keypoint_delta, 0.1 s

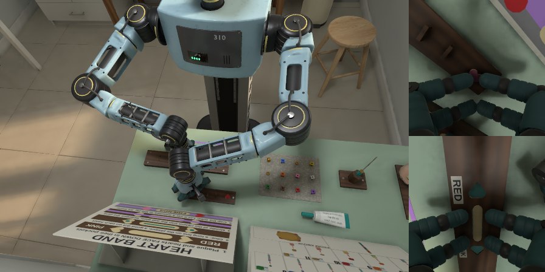R -155 852 397, 0 100 0, -15 0 -99, 17, tips 19 -17 109, 19 16 109, -19 16 109, -19 -16 109. L -130 857 293, 0 100 0, -83 0 -55, 6, tips 19 10 109, 19 -12 109, -19 -7 108, -19 7 108. Base. Camera 862, -9 86 50, 99 10 0

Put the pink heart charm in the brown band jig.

R500487499500499505498499496t500498500i500501500m500501500r500499500 L500500500505499503496499497t500498499i500503499m500500501r500500501 B500500500
